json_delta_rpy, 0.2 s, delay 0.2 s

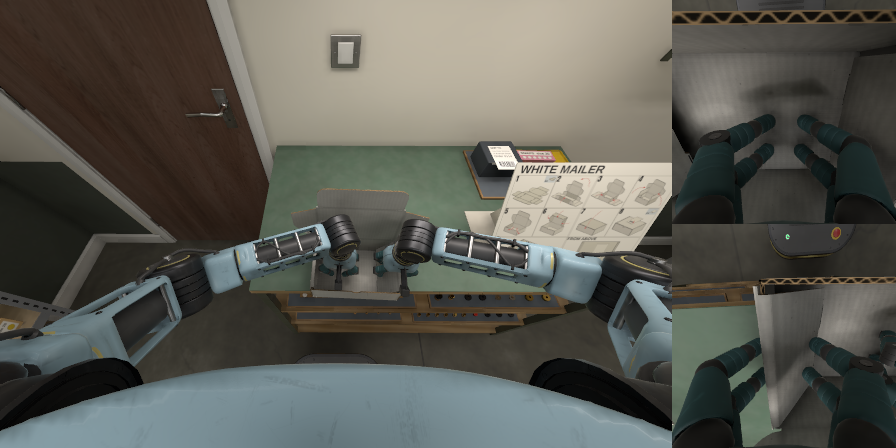R 378 -156 897, 15 0 -99, 4 100 0, 42, tips 19 -25 131, 19 34 131, -19 28 131, -19 -23 131. L 391 -9 867, 8 0 -100, 6 100 1, 21, tips 18 21 129, 19 -16 129, -19 -19 130, -19 19 130. Base. Head 0 58. Camera 119 0 1540, 53 0 -85, 0 -100 0

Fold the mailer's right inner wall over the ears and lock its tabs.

{"right": {"position": {"x": 0.2, "y": -2.1, "z": -3.0}, "rotation": {"roll": 0.2, "pitch": -2.1, "yaw": 0.0}, "grip": 0.26, "thumb": {"thumb_x": 0.0, "thumb_y": 6.2, "thumb_z": -0.9}, "index": {"index_x": 0.0, "index_y": -9.8, "index_z": -2.1}, "middle": {"middle_x": 0.0, "middle_y": -9.3, "middle_z": -2.1}, "ring": {"ring_x": 0.0, "ring_y": 4.4, "ring_z": -2.9}}, "left": {"grip": 0.22, "thumb": {"thumb_x": 0.0, "thumb_y": 1.1, "thumb_z": 1.1}, "index": {"index_x": 0.0, "index_y": -1.1, "index_z": 1.0}}}
